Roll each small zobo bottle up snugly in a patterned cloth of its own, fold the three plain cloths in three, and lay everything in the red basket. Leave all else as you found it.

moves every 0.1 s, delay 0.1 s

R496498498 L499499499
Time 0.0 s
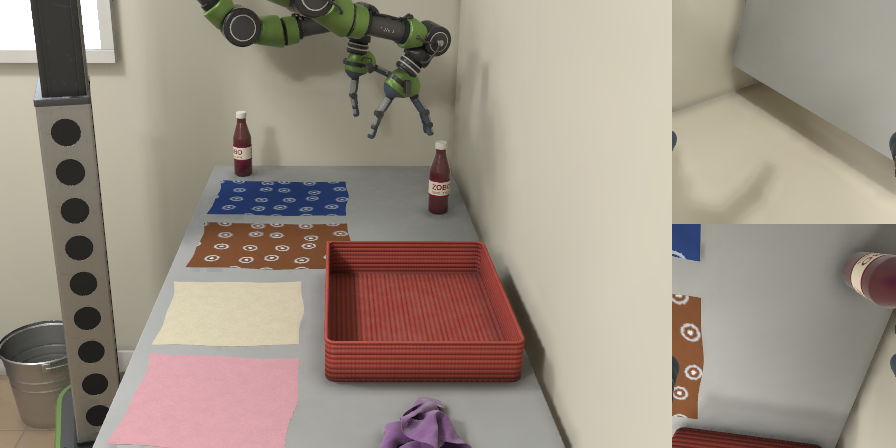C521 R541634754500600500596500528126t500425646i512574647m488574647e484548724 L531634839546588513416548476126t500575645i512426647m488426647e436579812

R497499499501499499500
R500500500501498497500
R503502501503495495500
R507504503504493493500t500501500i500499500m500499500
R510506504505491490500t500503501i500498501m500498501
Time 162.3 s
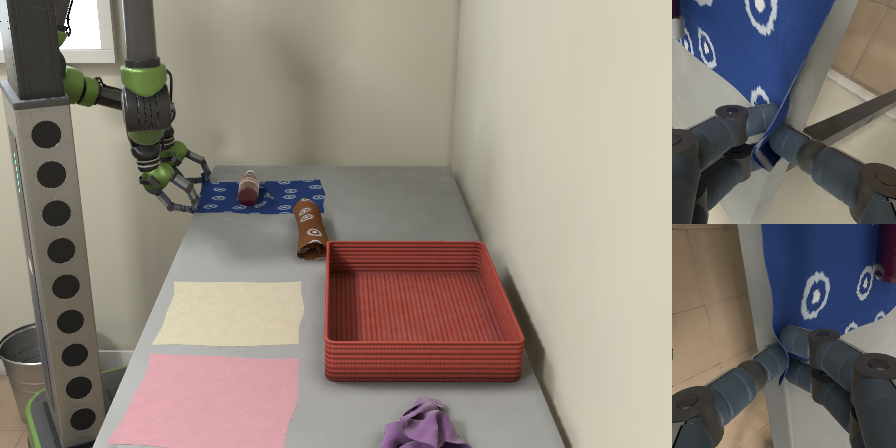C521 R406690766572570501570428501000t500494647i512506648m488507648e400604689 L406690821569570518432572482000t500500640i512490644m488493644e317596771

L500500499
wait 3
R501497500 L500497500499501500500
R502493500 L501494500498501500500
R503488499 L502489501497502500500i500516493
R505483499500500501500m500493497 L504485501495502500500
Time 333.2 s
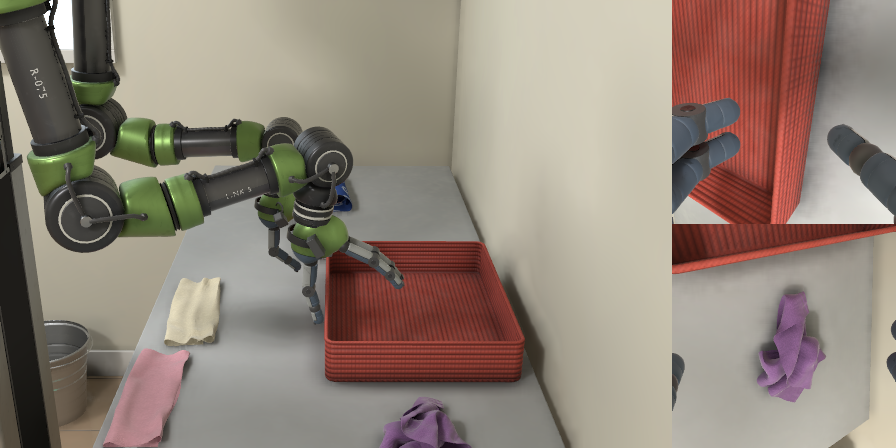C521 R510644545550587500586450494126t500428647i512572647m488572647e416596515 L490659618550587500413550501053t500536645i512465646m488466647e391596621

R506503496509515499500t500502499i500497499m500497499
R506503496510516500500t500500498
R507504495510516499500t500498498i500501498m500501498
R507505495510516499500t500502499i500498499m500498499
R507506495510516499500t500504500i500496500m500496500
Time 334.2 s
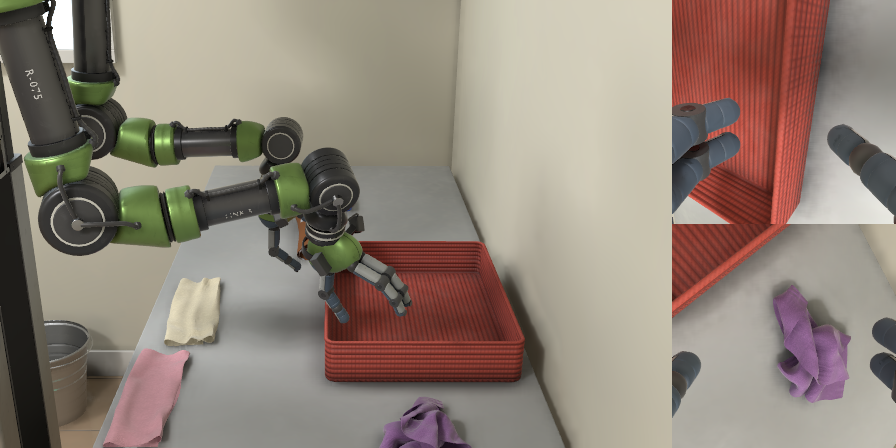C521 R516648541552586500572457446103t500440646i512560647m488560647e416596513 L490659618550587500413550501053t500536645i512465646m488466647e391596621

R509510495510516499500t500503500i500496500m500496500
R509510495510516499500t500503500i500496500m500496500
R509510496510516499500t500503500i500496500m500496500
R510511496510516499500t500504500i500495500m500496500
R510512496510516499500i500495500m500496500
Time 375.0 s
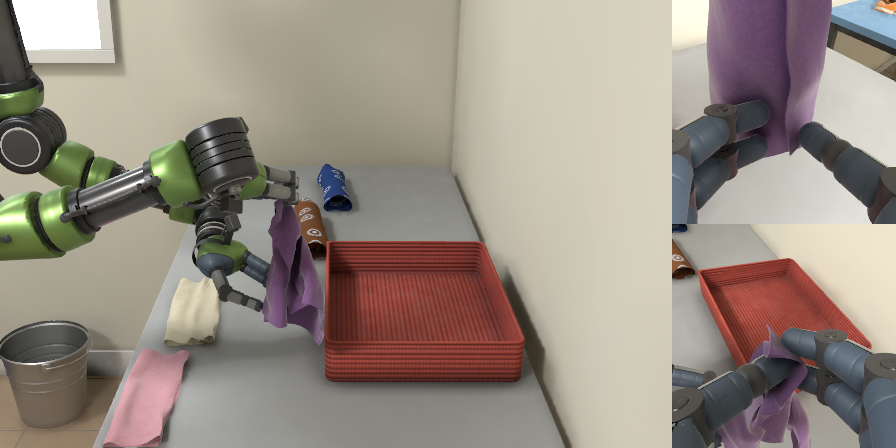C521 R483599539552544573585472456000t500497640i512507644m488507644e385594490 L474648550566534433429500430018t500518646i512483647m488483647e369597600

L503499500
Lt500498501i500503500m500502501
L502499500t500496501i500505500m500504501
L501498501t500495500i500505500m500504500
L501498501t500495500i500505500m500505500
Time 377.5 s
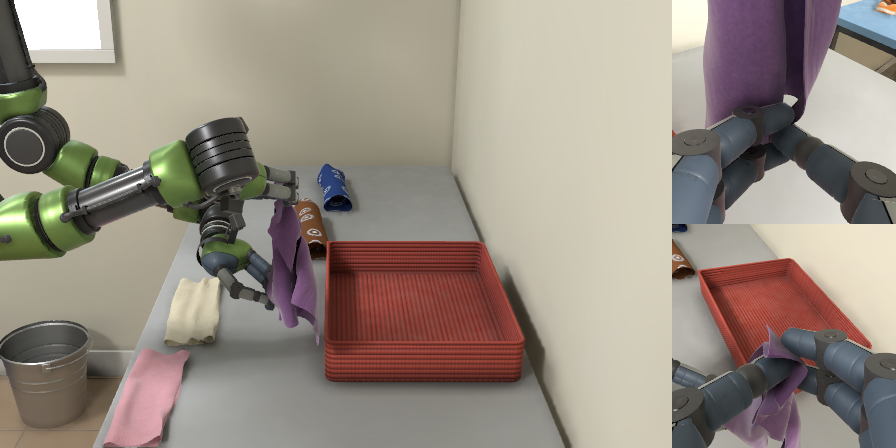C521 R483599539552544573585472456000t500497640i512507644m488507644e385594490 L475648550566534433429500430000t500501644i512497647m488500646e371596600

hold
hold
hold
hold
hold
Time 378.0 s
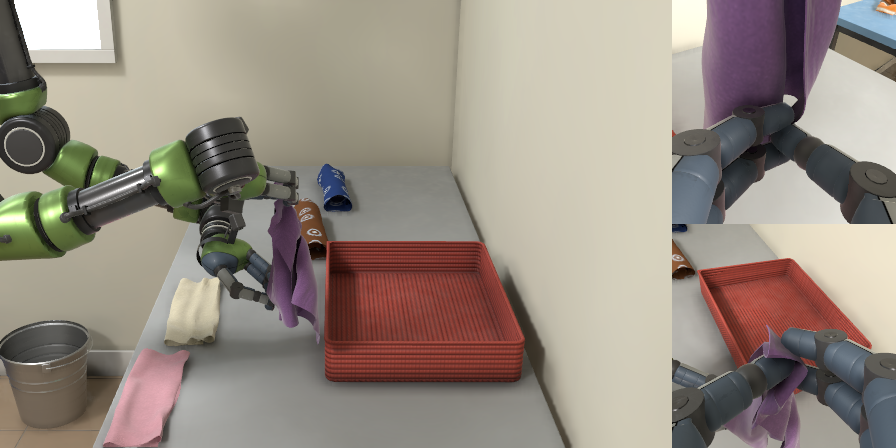C521 R483599539552544573585472456000t500497640i512507644m488507644e385594490 L475648550566534433429500430000t500501644i512497647m488500646e371596600

hold
L498498502
L496497505
L494497508
L493496510
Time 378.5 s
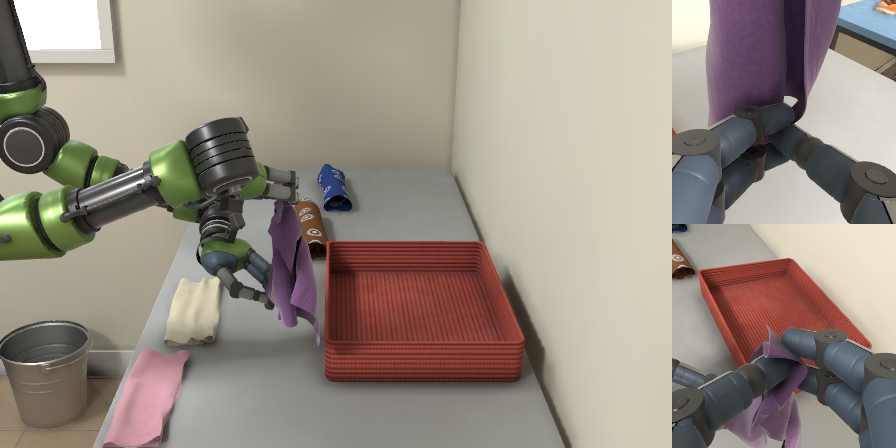C521 R483599539552544573585472456000t500497640i512507644m488507644e385594490 L475647551566534433429500430000t500501644i512497647m488500646e370596600

L493496510
L493496510
L494496510
L494497509
L496498506
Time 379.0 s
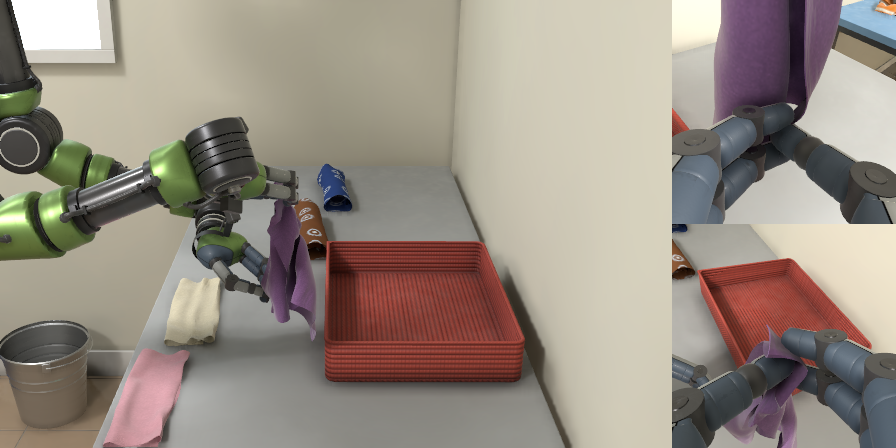C521 R483599539552544573585472456000t500497640i512507644m488507644e385594490 L473646555566534433429500430000t500501644i512497647m488500646e367597600

hold
hold
hold
hold
hold
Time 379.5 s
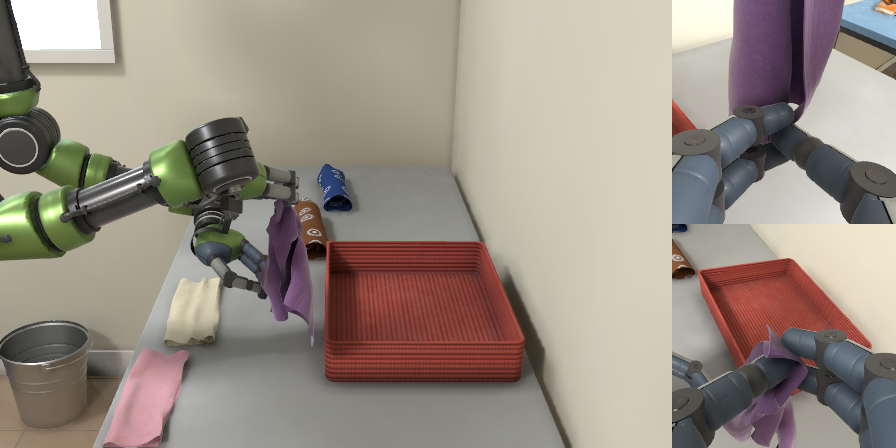C521 R483599539552544573585472456000t500497640i512507644m488507644e385594490 L472646556566534433429500430000t500501644i512497647m488500646e366597601

hold
hold
hold
hold
hold
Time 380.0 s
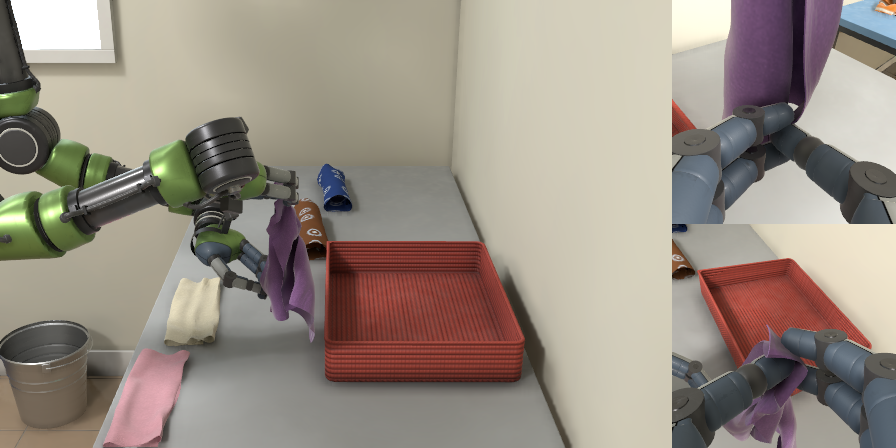C521 R483599539552544573585472456000t500497640i512507644m488507644e385594490 L472646556566534433429500430000t500501644i512497647m488500646e366597601

hold
hold
hold
hold
hold
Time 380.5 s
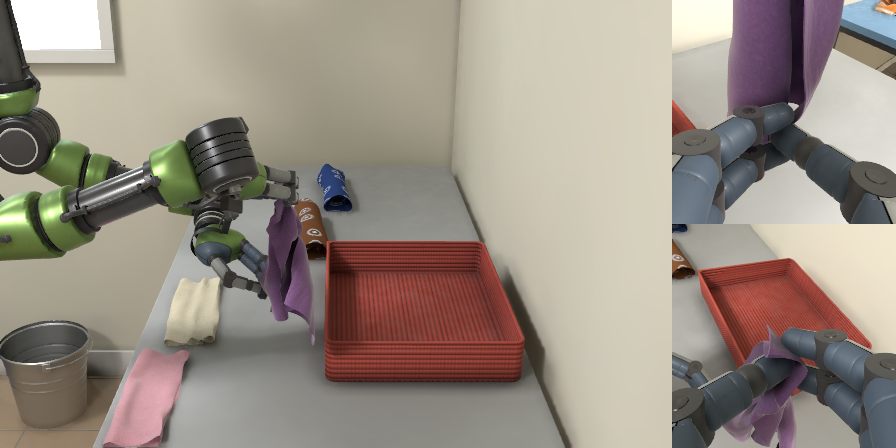C521 R483599539552544573585472456000t500497640i512507644m488507644e385594490 L472646556566534433429500430000t500501644i512497647m488500646e366597601

hold
hold
hold
hold
hold
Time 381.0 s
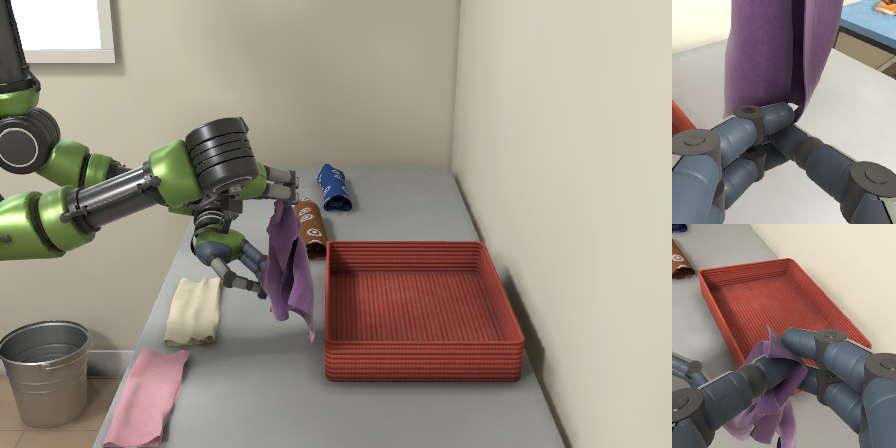C521 R483599539552544573585472456000t500497640i512507644m488507644e385594490 L472646556566534433429500430000t500501644i512497647m488500646e366597601

R498499498499500499500 L498498501502500499500
R498500496499499498500 L498498502503501499500
R497500494498499497500 L498497503505501498500
R496501493497499497500 L498497504506501498500
R496501492497499496500 L497496504507501497500
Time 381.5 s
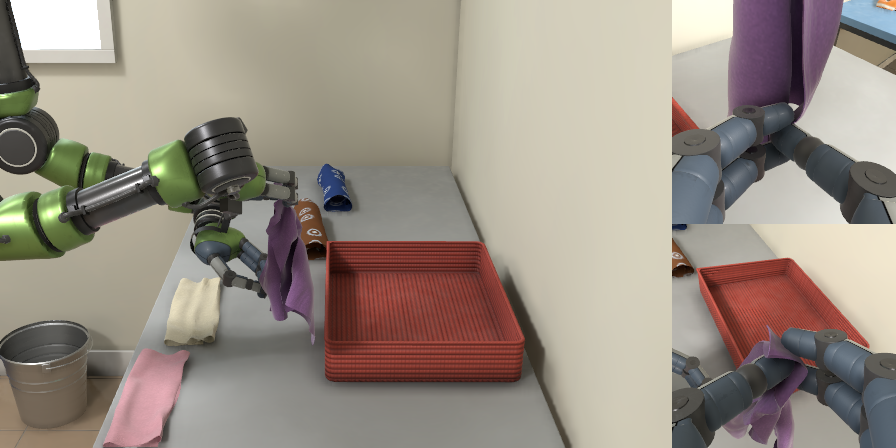C521 R482599538552544573585471456000t500497640i512507644m488507644e385594490 L472645557566535434428503430000t500501644i512497647m488500646e366597600

R495501492497499496500 L497495504507502496500
R495502491496499495500 L497494505508502496500
R495502490496498495500 L497494505509502496500
R495502489496498494500 L497494506510502496500
R494503489496498494500 L497494506510502496500
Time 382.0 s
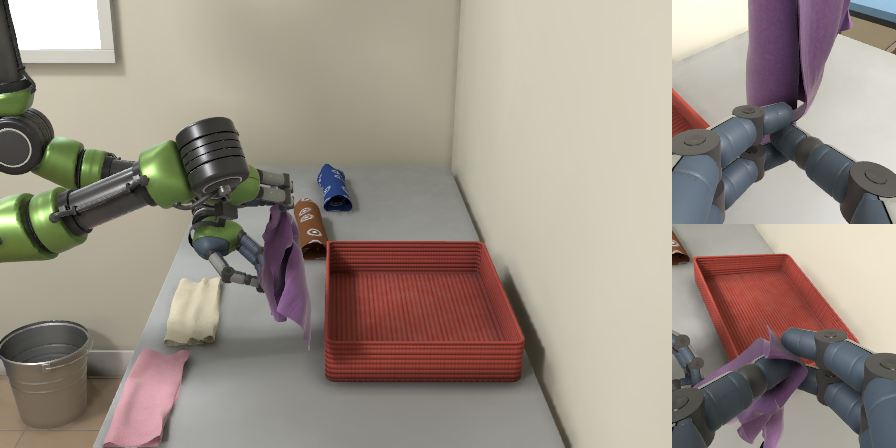C521 R481600535554544572584464459000t500497640i512507644m488507644e383594489 L471644558566539436427513433000t500500644i512497647m488500646e363597600

R494503489495498494500 L497493505510502495500
R493504489495498494500 L497492505511502495500
R493504489495498493500 L497491505512502495500
R493505488495498493500 L497491506512502495500
R493505488494498493500 L497491506512502495500
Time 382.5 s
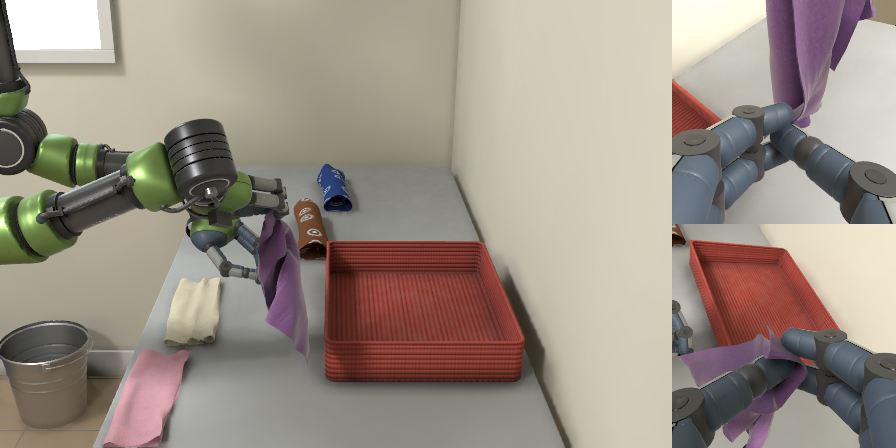C521 R479602530556544571581454464000t500497640i512507644m488507644e380595489 L470641561567544440427527438000t500500644i512497647m488500646e361597600

R493506488494498493500 L496490505512503494500
R492506489494498493500 L497489505513503494500
R492507489494498493500 L497489505513503494500
R492507488494498492500 L497488505513502494500
R492507489494498492500 L497488504513502494500
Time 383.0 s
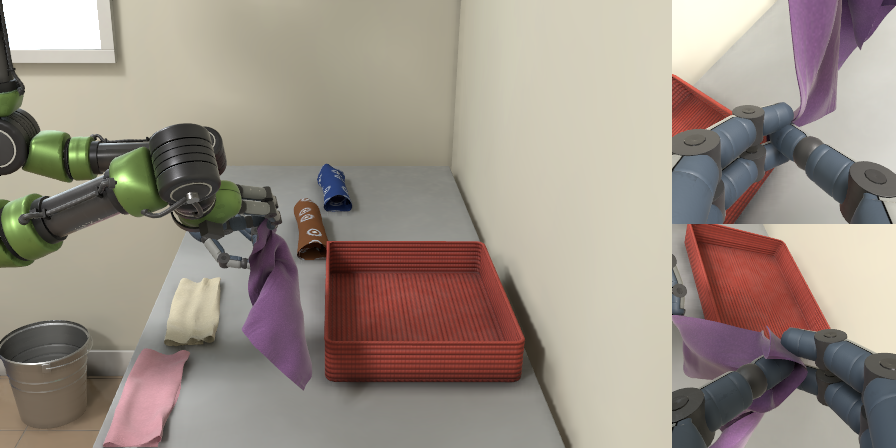C521 R477604526558544569578445470000t500497640i512507644m488507644e376596488 L469638563568548445427541445000t500500644i512497647m488500646e358597600

R492508489494498492500 L497488504513502494500
R492508490494498492500 L497488503514503495500
R492508490494498492500 L497488503514503495500
R492509491494498492500 L497487502513502494500
R492509491494498493500 L497487502513502494500
